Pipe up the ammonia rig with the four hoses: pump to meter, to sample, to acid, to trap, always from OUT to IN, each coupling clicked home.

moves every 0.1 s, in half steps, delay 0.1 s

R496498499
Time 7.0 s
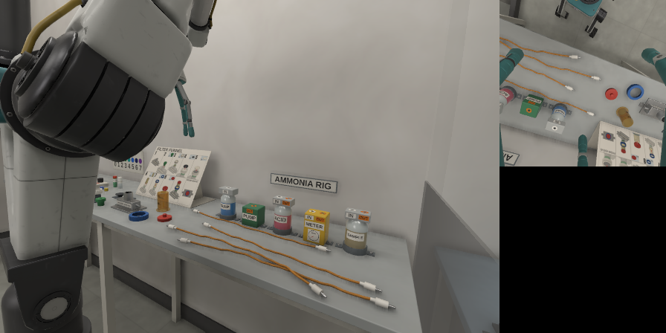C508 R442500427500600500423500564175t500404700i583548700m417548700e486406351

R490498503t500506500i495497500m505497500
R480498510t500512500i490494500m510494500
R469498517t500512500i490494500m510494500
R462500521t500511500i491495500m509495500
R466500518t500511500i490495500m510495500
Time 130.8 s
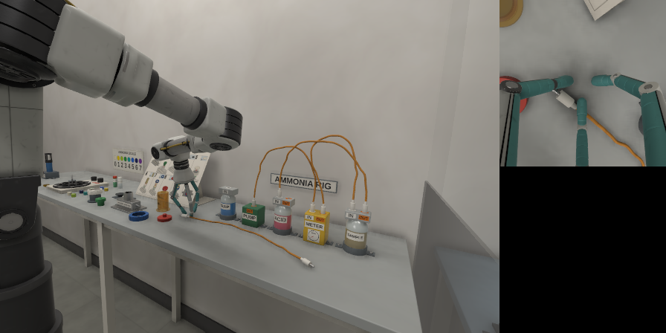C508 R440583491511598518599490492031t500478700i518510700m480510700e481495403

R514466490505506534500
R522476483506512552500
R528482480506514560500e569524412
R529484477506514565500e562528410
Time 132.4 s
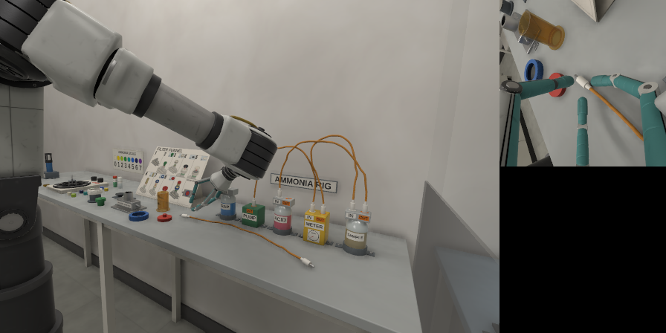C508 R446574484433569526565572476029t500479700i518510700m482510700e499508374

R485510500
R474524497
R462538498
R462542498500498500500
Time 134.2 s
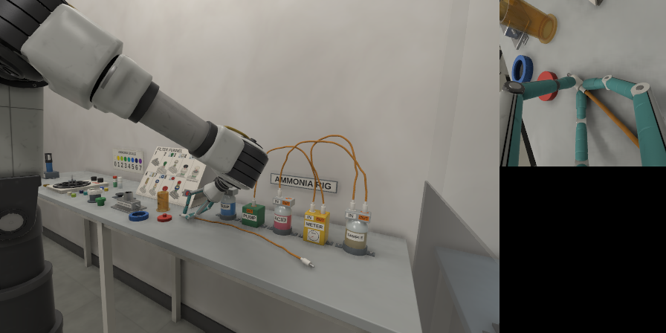C508 R439585483433569525565572476011t500482700i508502697m491502697e494514376

Rm511499496
Rt500502499
hold
hold
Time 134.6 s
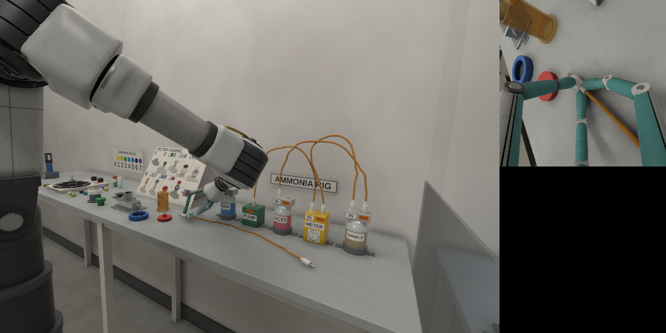C508 R439585483433569525565572476010t500482699i509502697m492502697e494514375

hold
R498478501
R500456500501500498500e518476497
R502432499506498486500
R504422499511494474500
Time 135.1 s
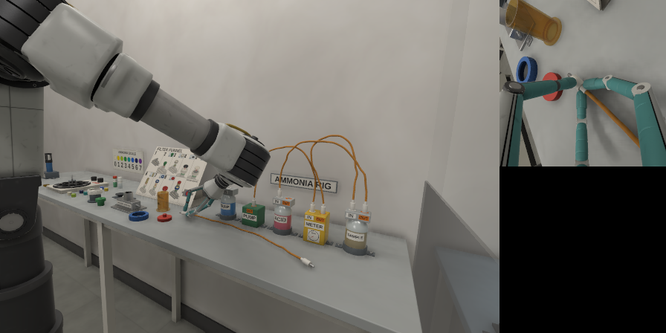C508 R440581483433570525566572476010t500483699i509502697m492503697e495512375

R506412498516490460500
R508408500518486452500
R515406500518484445500
R518410499517484441500
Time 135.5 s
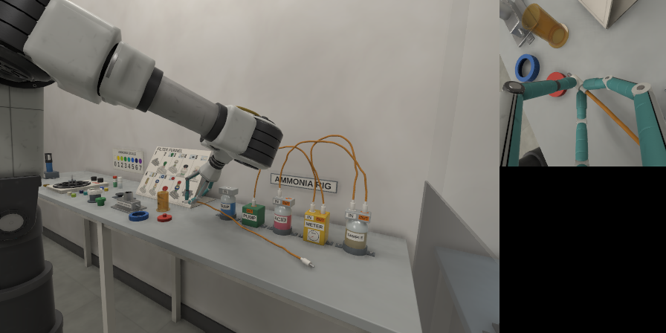C508 R442567484449581529582556487010t500483699i509502697m492503697e502503374

R523414500515482442500
R525418501513480440500e509422526
R528424503509480442500e503424532
R530430504506480440500e498424536
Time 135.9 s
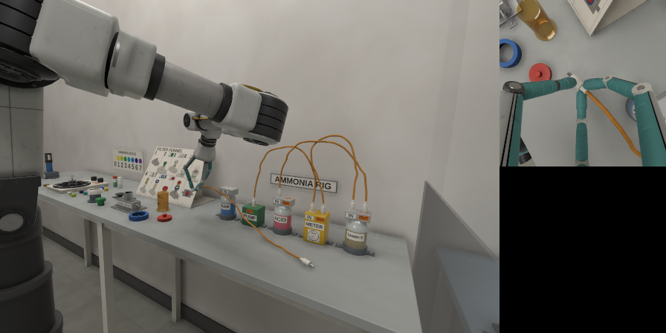C508 R449553484476592532597525501010t500483699i508503697m492503697e505490377

R532438504502480441500e492430538
R533442505500478440500e487430541
R535448507498478440500
R537456506495478439500
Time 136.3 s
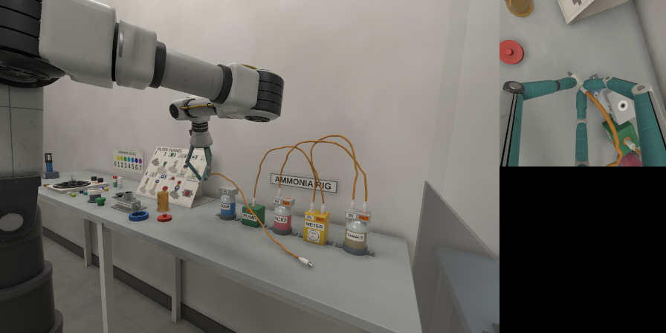C508 R457543485505594533599490513010t500483699i508503697m492503697e504477383

R537464506492480440500
R537472506490480441500
R536482509486482442500e462458550
R538490508483482440500e459460553
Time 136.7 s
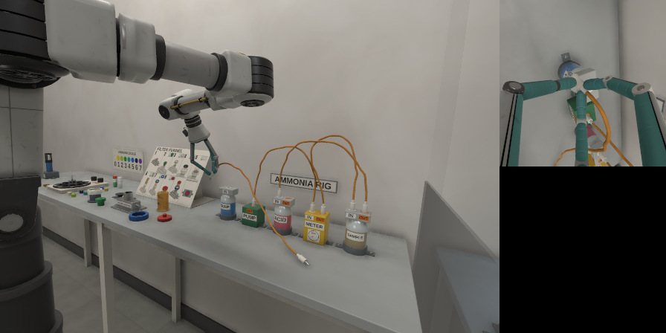C508 R466537486534589531587458526010t500483699i508503697m492503697e499468391

R536502509481484441500e455470554
R534508509480486443500
R527516509480488452500
R523520508482492459500
